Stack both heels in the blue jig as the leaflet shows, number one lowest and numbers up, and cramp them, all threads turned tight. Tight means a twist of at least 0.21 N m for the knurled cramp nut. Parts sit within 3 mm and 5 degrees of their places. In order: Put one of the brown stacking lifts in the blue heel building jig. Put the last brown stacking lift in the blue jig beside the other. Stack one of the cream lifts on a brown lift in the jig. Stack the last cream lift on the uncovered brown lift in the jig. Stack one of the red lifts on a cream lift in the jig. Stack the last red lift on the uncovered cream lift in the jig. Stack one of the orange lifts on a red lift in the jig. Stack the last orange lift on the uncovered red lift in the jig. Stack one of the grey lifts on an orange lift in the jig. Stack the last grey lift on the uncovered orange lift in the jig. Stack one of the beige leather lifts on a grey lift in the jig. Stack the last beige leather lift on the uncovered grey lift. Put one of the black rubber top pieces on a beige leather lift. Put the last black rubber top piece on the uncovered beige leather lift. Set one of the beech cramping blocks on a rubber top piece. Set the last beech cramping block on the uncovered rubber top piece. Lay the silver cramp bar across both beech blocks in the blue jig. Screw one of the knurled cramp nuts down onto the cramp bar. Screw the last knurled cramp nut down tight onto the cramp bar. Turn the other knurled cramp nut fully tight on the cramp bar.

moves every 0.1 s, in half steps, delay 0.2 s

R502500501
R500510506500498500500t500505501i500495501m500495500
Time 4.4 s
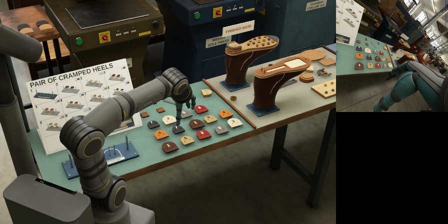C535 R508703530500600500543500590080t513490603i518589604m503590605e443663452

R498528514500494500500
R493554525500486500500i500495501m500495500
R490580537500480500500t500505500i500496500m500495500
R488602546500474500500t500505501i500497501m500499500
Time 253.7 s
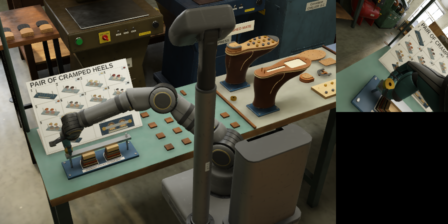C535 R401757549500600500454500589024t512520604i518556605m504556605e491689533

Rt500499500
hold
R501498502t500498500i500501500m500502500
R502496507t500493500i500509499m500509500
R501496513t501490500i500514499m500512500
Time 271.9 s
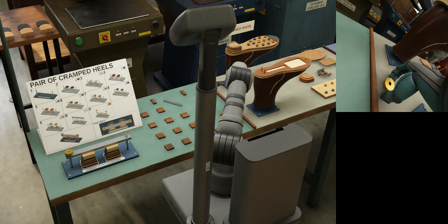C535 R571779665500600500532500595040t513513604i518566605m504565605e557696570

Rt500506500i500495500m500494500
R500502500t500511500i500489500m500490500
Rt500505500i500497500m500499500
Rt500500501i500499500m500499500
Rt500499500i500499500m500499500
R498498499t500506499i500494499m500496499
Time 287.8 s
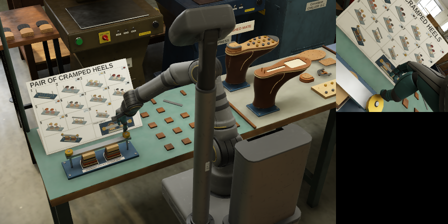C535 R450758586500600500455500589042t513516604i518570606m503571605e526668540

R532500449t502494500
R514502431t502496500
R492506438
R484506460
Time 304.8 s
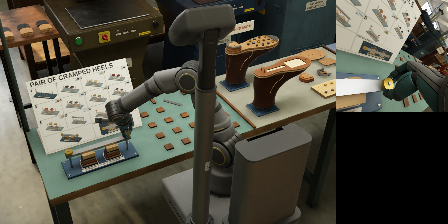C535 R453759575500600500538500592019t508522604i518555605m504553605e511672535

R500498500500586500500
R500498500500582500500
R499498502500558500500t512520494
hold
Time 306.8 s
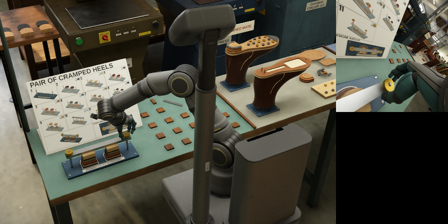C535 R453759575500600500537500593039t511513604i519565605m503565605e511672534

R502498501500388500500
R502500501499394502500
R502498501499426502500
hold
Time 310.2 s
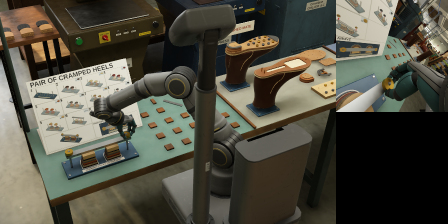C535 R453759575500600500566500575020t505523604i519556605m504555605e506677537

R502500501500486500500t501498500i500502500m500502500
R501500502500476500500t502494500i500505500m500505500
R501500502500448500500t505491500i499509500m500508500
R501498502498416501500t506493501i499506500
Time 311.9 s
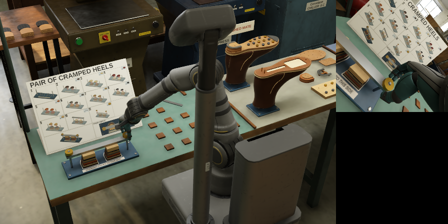C535 R453759575500600500455500589037t512514604i518564605m504564605e525665529

R500498500500506500500t500504500i500495500m500495500
R500498500500508500500t500504500i500495500m500495500
R501500502500518500500t500504500i499500500m500495500
R502500501500530500500t500504500i500501500m500497500
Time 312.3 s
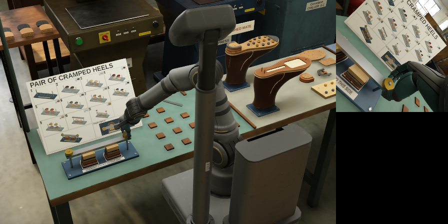C535 R453759575500600500458500591026t512520604i518559605m504558605e524665529

R502500501500550500500t501507499i500494499m500498499
R502500501500568500500t502514496i500488497m500496498
R500500500500578500500t503520493i499484495m500494497
R500500500500582500500t505520493m500493497e452528527
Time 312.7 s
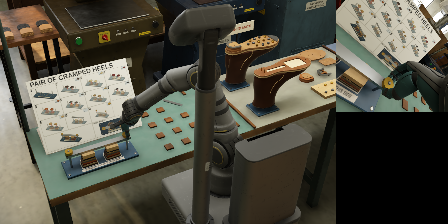C535 R453759575500600500479500598023t511521605i518558605m504556605e521666530

R502500501500584500500
R504498501500584500500t511519494
R504498499500584500500t513519494
R498498499500578500500
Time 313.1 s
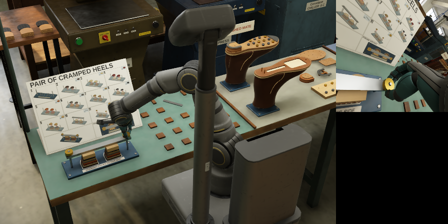C535 R453759575500600500529500596020t504523603i519556605m504556605e512671534

R496498501500554500500t514518494m500498499
R495498503500528500500
Rt515519494
hold
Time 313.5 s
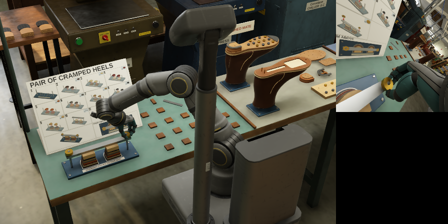C535 R453759574500600500565500576018t506524603i518556605m504554604e506676537

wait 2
R499498502500498500500t511514496i499489497m500497499
R499498504500494500500t504505499i500496499m500499500
R499500504500492500500t500499500i500501500m500501500
R499500504499490502500t500499500i500501500m500501500
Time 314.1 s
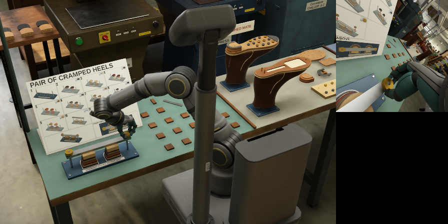C535 R453759574500600500566499575019t508524603i518557605m503554604e506677537

R499500502499490502500t500498500i500502500m500502500
R499498502500490500500t501498500i500502500m500503500
R499498502500492500500t502494500i500506500m500506500
R501496502500492500500t504491501i499508500m500509501
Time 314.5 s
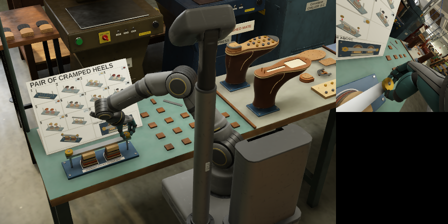C535 R453759574500600500562500578023t507521603i519559605m503556604e507676536

R502480501t504492501i499506500m500508501
R500462500500496500500
R493454496500488500500t502498500
R487458494500476500500m500501500
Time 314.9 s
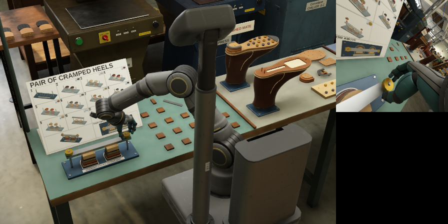C535 R453757575500600500559500581040t510513604i518566605m503565605e508674535

R480472491500464500500t501500500
R476486490500458500500t501500500
R472496488498456499500
R473498487498454499500
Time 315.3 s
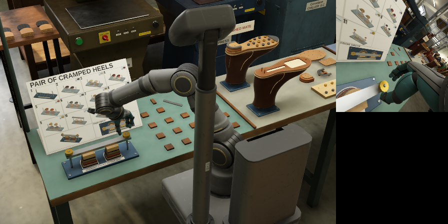C535 R450751573500600500546500589041t512512604i518566605m503566605e511672533

R473498487499454502500
R473498487499454502500
R472498488499454502500
R472500488500454500500
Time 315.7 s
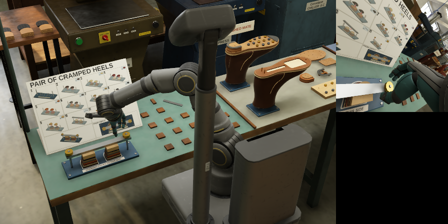C535 R445751571500600500519500598041t512512604i518566605m503566605e513670532

R472500488500454500500
R473500487500454500500
R473498487499454502500
R473498487499454502500
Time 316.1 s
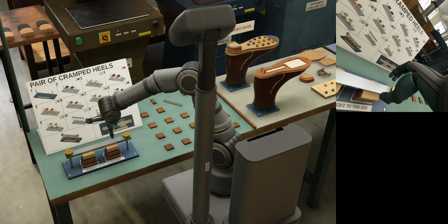C535 R440751568501600500490500600041t512512604i518566605m503566605e515669531

R473498487499454502500
R472498488500454500500
R473500487500454500500e509500513
R472500488500454500500
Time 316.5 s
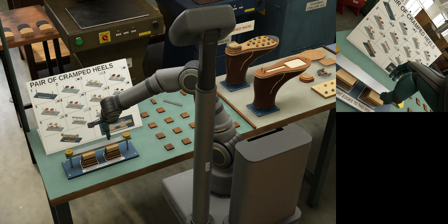C535 R434751565500600500462500593041t512512604i518566605m503566605e516668531

R472500488499454502500
R472498488499454502500
R473498487498454501500
R473498487498454499500
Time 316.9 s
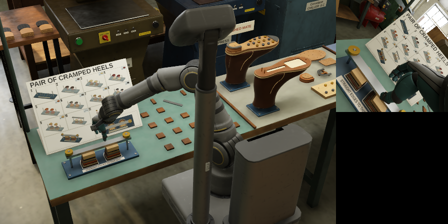C535 R429751563500600501437500578041t512512604i518566605m503566605e517669534

R472500488500452500500
R472498488499454502500
R472500488499454502500
R472498488499454502500
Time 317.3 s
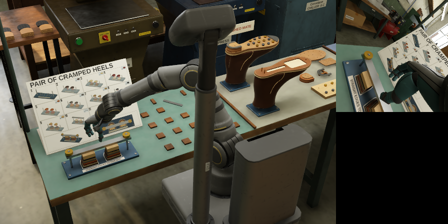C535 R424751560501600500418500557041t512512604i518566605m503566605e517671538

R472498488500454500500
R473498487500454500500
R473498487500454500500
R473500487498454501500
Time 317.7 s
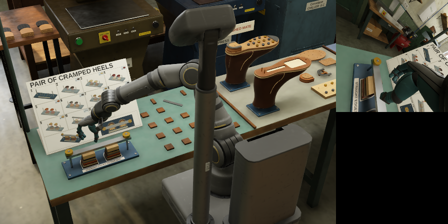C535 R418751558500600501405500531041t512512604i518566605m503566605e517675546

R472500488498452501500
R472500488499452502500
R472498488500454500500
R473498487500454500500
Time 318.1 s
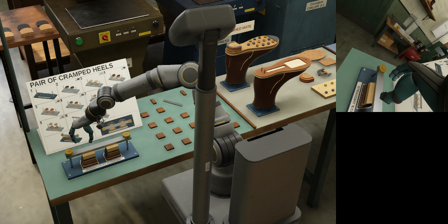C535 R413751555500600500400500503041t512512604i518566605m503566605e515684556

R473500487500454500500
R473500487499454502500
R473500487499454502500
R473500487500454500500
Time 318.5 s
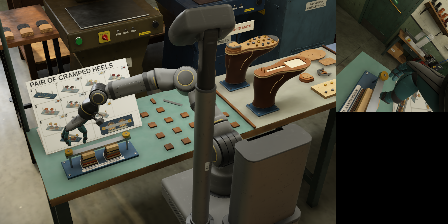C535 R408751553500600500403500474041t512512604i518566605m503566605e509694561

R474506487500454500500
R476514488500458500500
R486530492500472500500
R493542496e485538500
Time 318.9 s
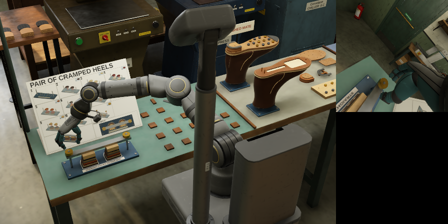C535 R403751550500600500415500448041t512512604i518566605m503566605e501704560

R500538500e496526507
R502524501e500514506
R501512502
R502504501
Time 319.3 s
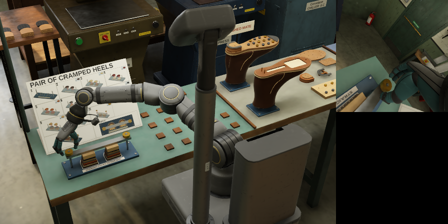C535 R401758550500600500420501440041t512512604i518566605m503566605e498709560

hold
hold
hold
hold
